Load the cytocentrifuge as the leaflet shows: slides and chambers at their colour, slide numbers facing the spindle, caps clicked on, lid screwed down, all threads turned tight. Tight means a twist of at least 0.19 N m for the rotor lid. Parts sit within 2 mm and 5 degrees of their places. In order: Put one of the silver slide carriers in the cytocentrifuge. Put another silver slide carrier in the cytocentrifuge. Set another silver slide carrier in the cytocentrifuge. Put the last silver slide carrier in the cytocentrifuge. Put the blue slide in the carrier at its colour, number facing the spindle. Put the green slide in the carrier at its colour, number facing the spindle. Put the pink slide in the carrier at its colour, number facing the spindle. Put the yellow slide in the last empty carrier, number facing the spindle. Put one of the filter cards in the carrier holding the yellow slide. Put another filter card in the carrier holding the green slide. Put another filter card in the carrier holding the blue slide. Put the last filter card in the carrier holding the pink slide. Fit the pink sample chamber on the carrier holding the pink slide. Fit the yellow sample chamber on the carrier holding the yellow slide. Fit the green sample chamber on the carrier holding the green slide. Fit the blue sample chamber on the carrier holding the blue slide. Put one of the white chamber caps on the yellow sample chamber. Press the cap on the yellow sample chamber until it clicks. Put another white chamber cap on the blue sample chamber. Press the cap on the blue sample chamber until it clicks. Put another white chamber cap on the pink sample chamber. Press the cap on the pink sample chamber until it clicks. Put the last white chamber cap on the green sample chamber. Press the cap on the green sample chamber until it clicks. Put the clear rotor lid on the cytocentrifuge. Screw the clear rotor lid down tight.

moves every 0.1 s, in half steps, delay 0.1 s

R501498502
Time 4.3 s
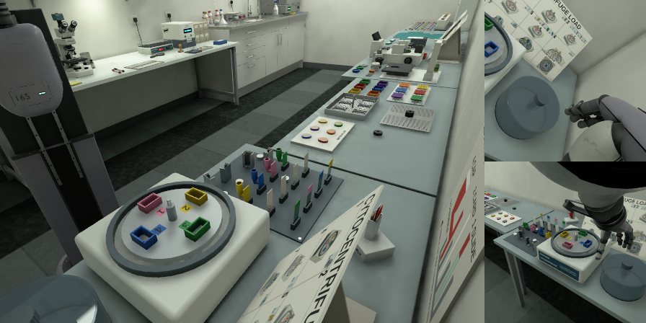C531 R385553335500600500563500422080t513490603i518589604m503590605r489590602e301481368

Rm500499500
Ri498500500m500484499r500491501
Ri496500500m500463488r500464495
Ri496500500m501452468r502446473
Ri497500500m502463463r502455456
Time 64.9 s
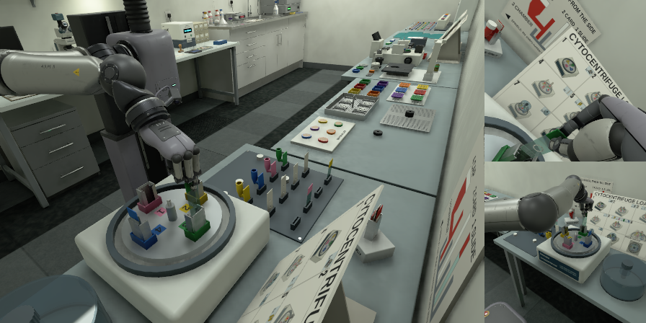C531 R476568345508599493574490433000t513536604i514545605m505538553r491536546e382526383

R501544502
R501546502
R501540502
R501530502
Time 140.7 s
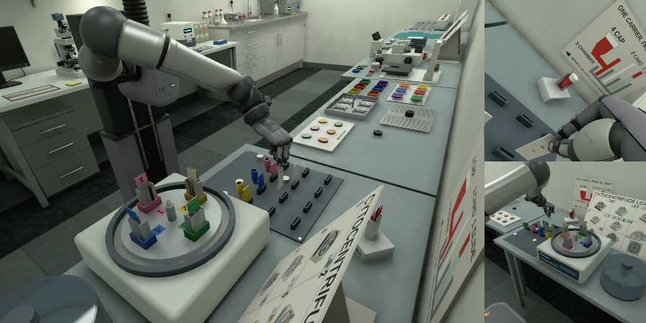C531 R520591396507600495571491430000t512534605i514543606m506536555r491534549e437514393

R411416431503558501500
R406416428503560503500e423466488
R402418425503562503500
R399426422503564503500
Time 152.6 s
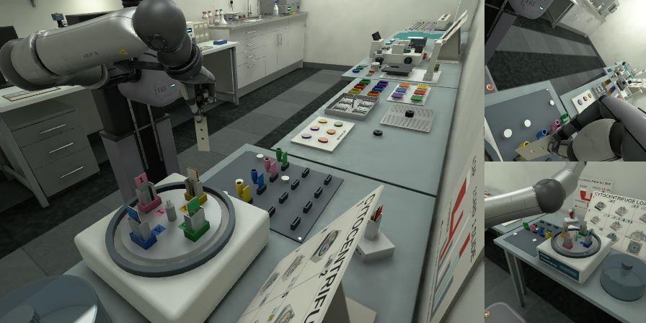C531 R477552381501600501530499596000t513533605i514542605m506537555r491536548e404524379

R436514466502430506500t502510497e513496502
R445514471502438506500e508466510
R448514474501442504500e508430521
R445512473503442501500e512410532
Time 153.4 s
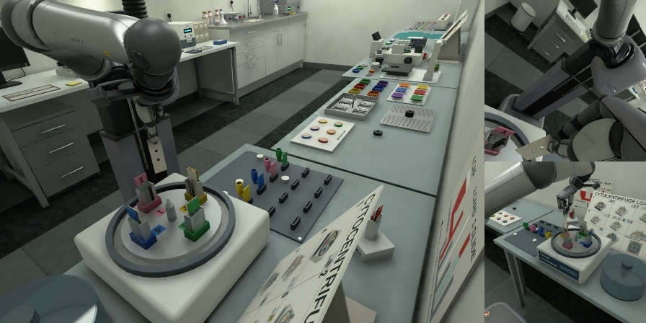C531 R455557369497600504451495587000t513534605i514543605m506537555r491536548e409508386

R456518480504456501500
R474518488503472501500
R488512496
hold
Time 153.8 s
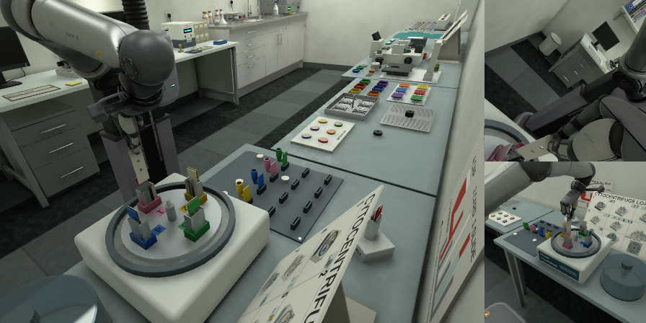C531 R447560364496600505428493570000t513534605i514543605m506537555r491536548e409504388

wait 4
R501500504
hold
hold
hold
R498506507
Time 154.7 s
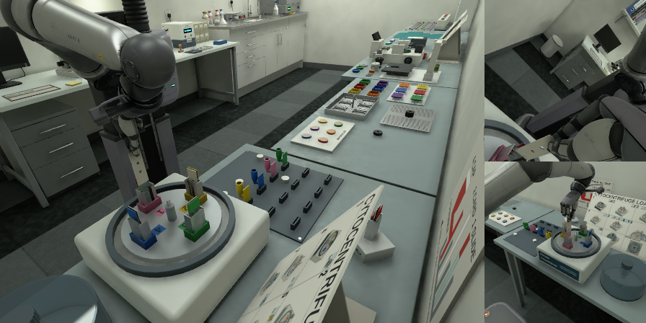C531 R447561364495600505427493568000t513534605i514543605m506537555r491536548e409504388

R497514510
R497518510
R498518505
R499518504
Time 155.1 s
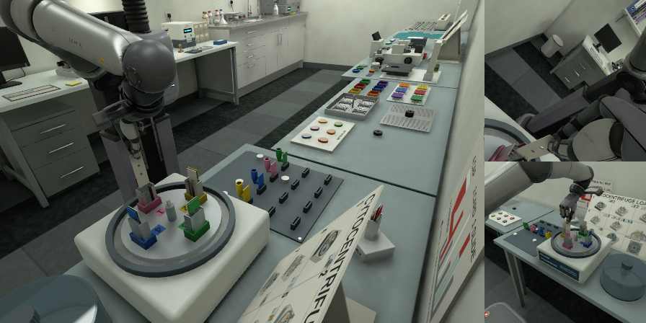C531 R446563365495600505427493568000t513534605i514543605m506537555r491536548e408504388

R499518503
hold
R501504502
hold
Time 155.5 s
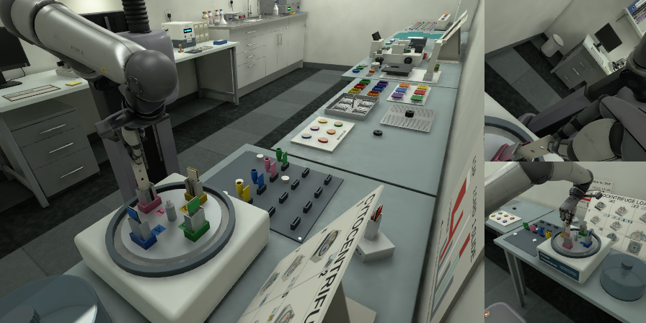C531 R446566365495600505427493568000t513534605i514543605m506537555r491536548e408505387

hold
R501508502
R499520503500498500500
R499530503
R499532504
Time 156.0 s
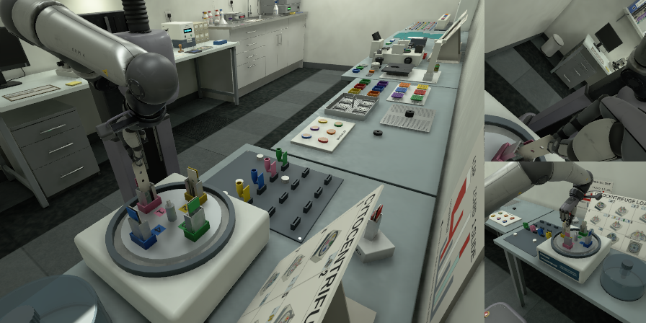C531 R446568365495600505427493568000t513534605i514543605m506537555r491536548e409506387

R501530504
R501526504
R501518502
hold
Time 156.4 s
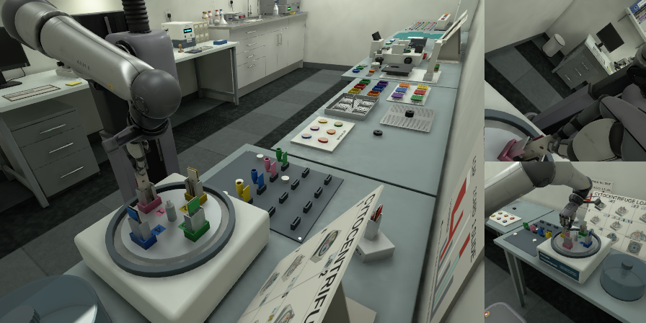C531 R446573365495600505427493567000t513534605i514543605m506537555r491536548e409507386

hold
hold
Rt502508498i501496499
R501498502498502501500t500503499i500499499
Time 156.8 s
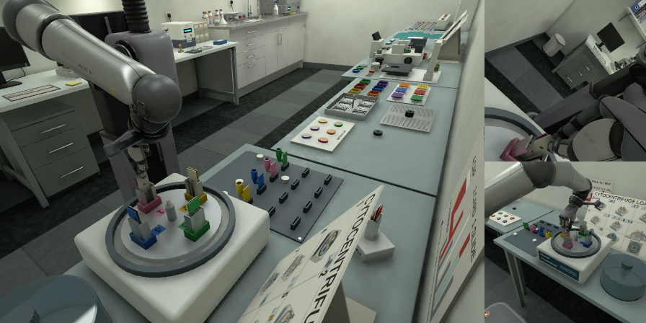C531 R446575365495600505427493567000t513534605i514543605m506537555r491536548e410508386

Rt500499500i500501500
R501496502t500498500i500502501
R501482502500500500500t500497500i499504501
R504468505t500496500i499506501
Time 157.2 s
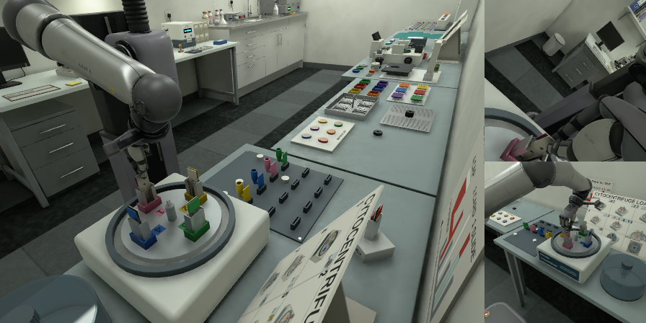C531 R446574365495600505427493568000t513531605i514543605m506537555r491536548e410508386

R520466520500510500500t500489499i498514499m500500503r500499503
R543474542498524501500t500483499i499520499m500500505r500499504
R571492566496542499500t500487499i499517499r500498505
R590506584495556498500m500500502r500499504
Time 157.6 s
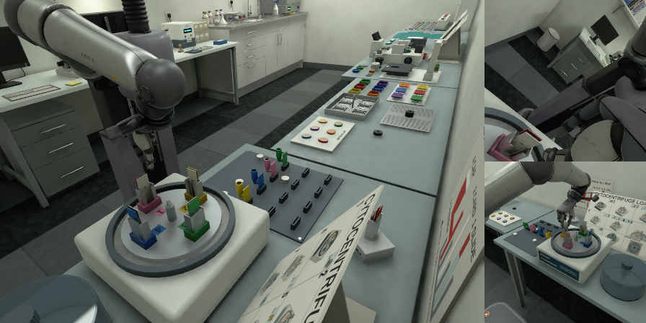C531 R451569369495600504433493574014t513520605i513557605m506537558r492535551e410506387

R603516594495564498500i500503500m499500503r500500503
R609522601495568498500r500500502
R612528602495570498500m500500503
R611532600497570497500
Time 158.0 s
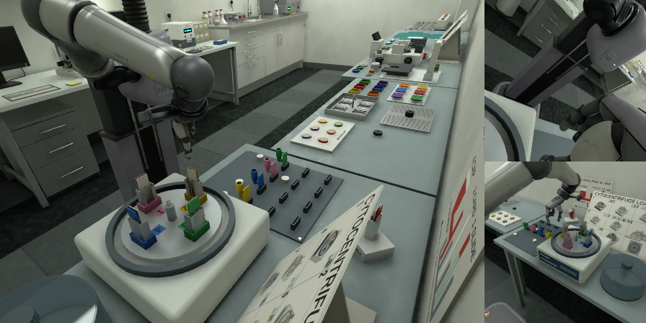C531 R468573385497600502465497593022t513515604i513564605m505537561r492534555e417504389

R599534589497562497500m500500501
R581532577499552496500
R564528559499540496500
R546522545499530496500
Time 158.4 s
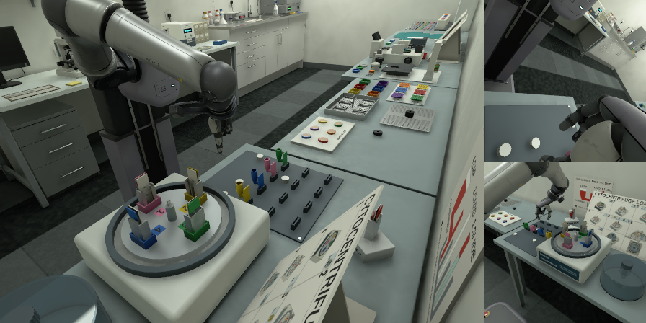C531 R485578400499600501499499600023t513515604i513564605m505537562r492534555e424503392

R529512528499518496500
hold
hold
hold
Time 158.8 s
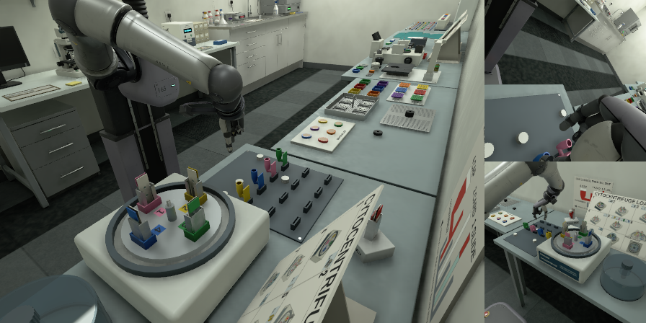C531 R490581404500600500510500600023t513515604i513564605m505537562r492534555e426503393

hold
R499500503e495508491
Re483526476
Re474544463
R501498502e470554460
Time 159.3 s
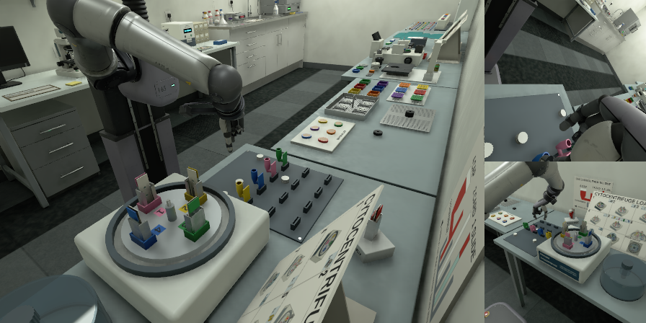C531 R490581404500600500510500600023t513515604i513564605m505537562r492534555e425505392

Re473560461
Re476562464
Re478564468
Re481566473
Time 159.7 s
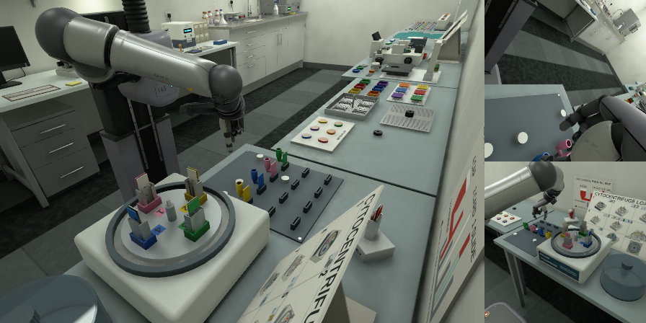C531 R490581404501600500510500600023t513515604i513564605m505537562r492534555e421515385

Re485566478
Re487568481
Re488564485
Re496564489
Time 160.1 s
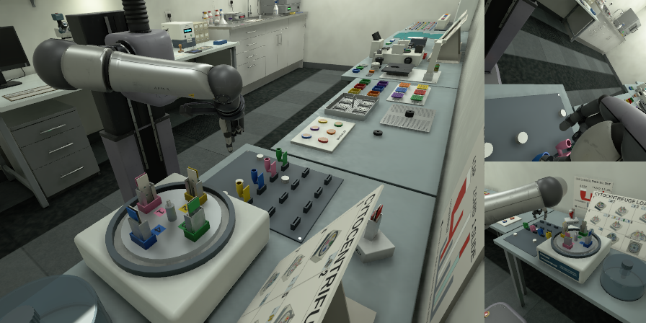C531 R490581404500600500510500600023t513515604i513564605m505537562r492534555e418526381

hold
hold
hold
hold
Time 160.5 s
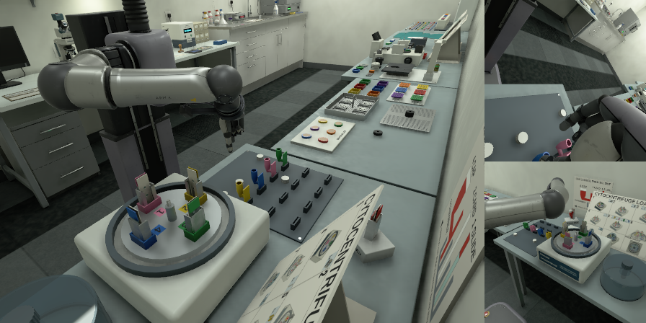C531 R490581404500600500510500600023t513515604i513564605m505537562r492534555e417534379

R511506513500508500500
R526514525499518498500
R545526541497528499500
R559534555497536499500
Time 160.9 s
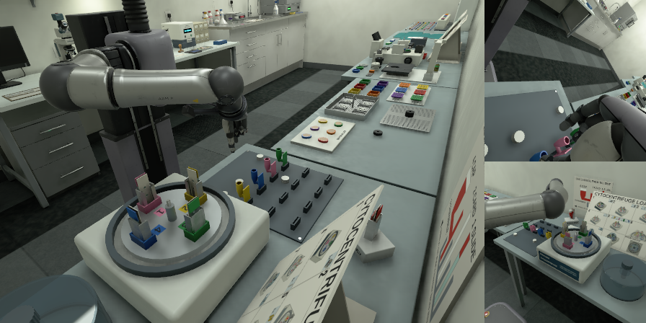C531 R493582406501600500516500599023t513515604i513564605m505537562r492534555e418534379

R576546572499546496500e540512511
R587554581498554494500e550512516
R584558578498552494500e554512519
R572556567498544494500
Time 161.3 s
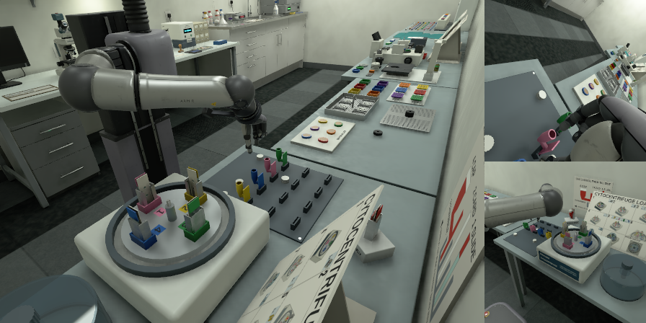C531 R506591418502600498543501590023t513515604i513564605m505537562r492534555e425536381

R547554547501530496500
R525550527
R510534509499508498500
R503516503
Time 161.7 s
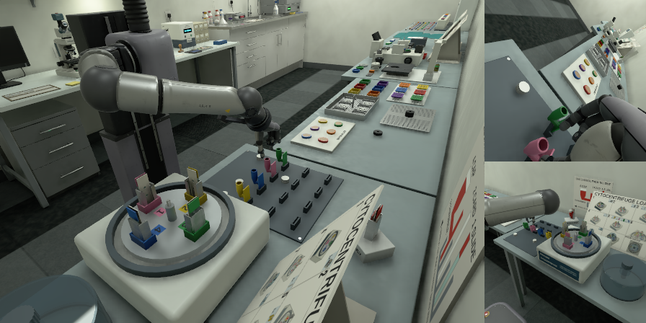C531 R514600425503600498557500582022t513515604i513564605m505537562r492534555e432537384

hold
hold
hold
R499512503499498498500t500504500i500496500
R499526503t500505500i500495500
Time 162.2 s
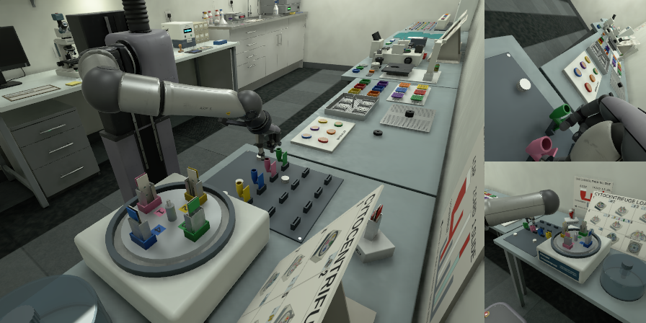C531 R514601425504600497558500581022t513515604i513564605m505537562r492534555e433538385

R499538503i500495500
R499538503t500504500i500495500
R498526501t500504500i500495500
Ri500495500
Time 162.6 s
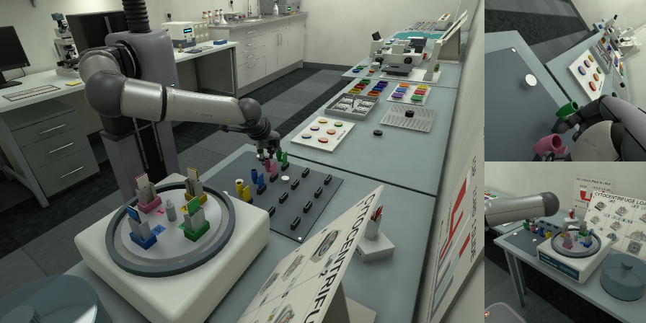C531 R514607425504600497557500582015t513519604i513559605m505537562r492534555e434540385

R501502502t500504500i500495500
R501500502t500504500i500495500
Rt500504500i500494500
Rt500504500i501494500
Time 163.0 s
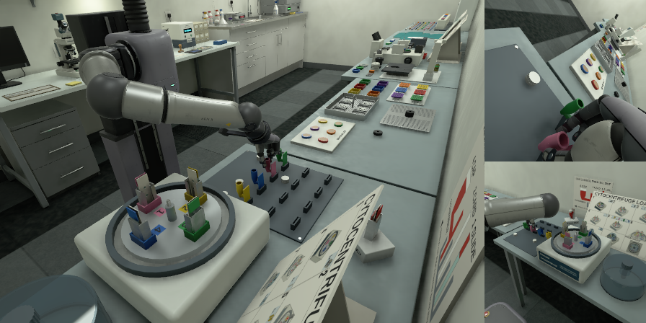C531 R514608425504600497557500582008t513523604i513553606m505537562r492534555e434541385

Rt500502499i501496498
Rt500507498i501493497m500500497r500500498
hold
R499496503t501509498i501493498r500500497
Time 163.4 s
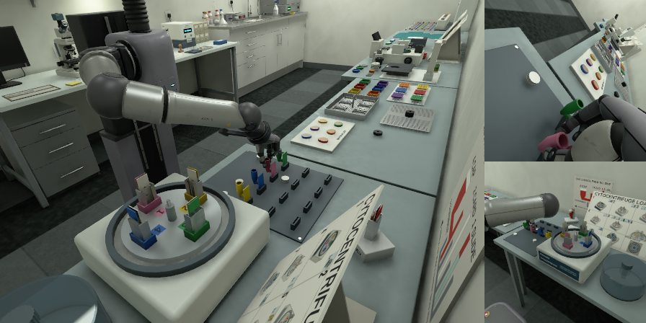C531 R514608425504600497557500582007t513523604i513551605m505537562r492534555e434541385

R499480503m500500497
R498460501t501507499i501494499r500500498
R495438498502506499500t501505499i501495499m500500497r500500498e482474492
R488422490502518499500r500501498e470462488
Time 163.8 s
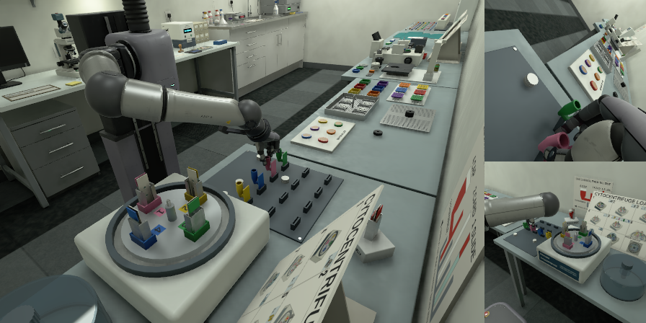C531 R514606425504600497557500582006t513525604i513551605m505537558r492534552e433540385

R473418472502540499500e439444480
R456420454504564499500r500501500e415430478
R443424444506582498500e398422482
R437424438506592498500e394430490
